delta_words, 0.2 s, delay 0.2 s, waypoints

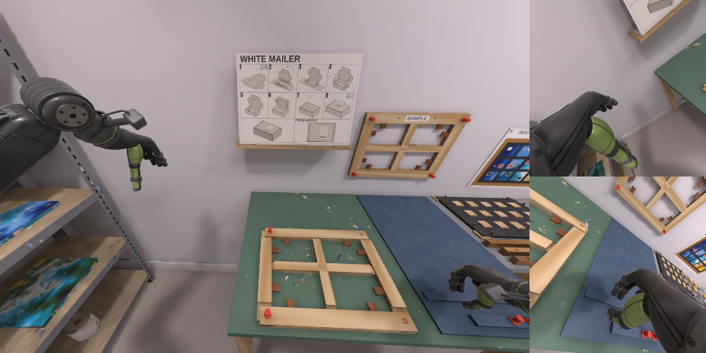R 522 516 222, 2 100 2, 25 -3 97, 24, tips 15 28 125, 24 66 125, 6 67 125, -10 40 66, -22 39 59. L -308 251 406, 0 100 1, -5 1 -100, 96, tips 15 12 123, 21 -106 124, 4 -106 125, -13 -107 122, -28 -104 102. Base. Camera 588, 0 54 84, 100 0 0

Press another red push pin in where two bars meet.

R right 27 near 8 cw 2 open 1t500501499i500500500m500500500r500500500l501500500 L right 0 tipnear 1 B500500500
